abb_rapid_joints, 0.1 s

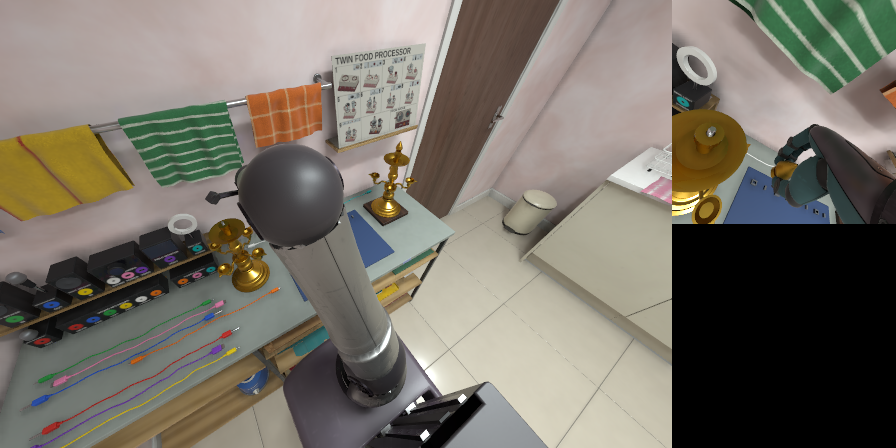R joints -28 22 -25 100 0 22 13, 602 59 1131, 3 -2 -100, 99 -10 4, 14, tips 15 30 124, 23 58 125, 6 60 125, -10 43 56, -22 42 51. Torso joints 769. Base. Camera 10 114 1654, 58 -35 -74, -52 -86 0
MoveAbsJ [-27.7,21.9,-24.7,100.2,0.0,21.5,12.9], vmax, fine, tool0;
g_MoveTo 14.4;
Set_thumb [14.6,29.8,124.0];
Set_index [23.1,58.2,125.2];
Set_middle [6.0,60.2,125.1];
Set_ring [-10.1,42.7,55.7];
Set_little [-22.1,41.6,50.9];
Set_torso [769.4];
Set_base [0.0,0.0,0.0];

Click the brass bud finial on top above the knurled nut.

MoveAbsJ [-35.9,20.6,-25.8,95.4,-3.5,28.2,17.8], vmax, fine, tool0;
g_MoveTo 0.4;
Set_thumb [15.1,40.0,121.6];
Set_index [22.3,53.4,123.8];
Set_middle [5.7,55.1,123.3];
Set_ring [-10.3,42.9,55.5];
Set_little [-22.0,41.8,51.5];
Set_base [-0.1,0.0,0.0];
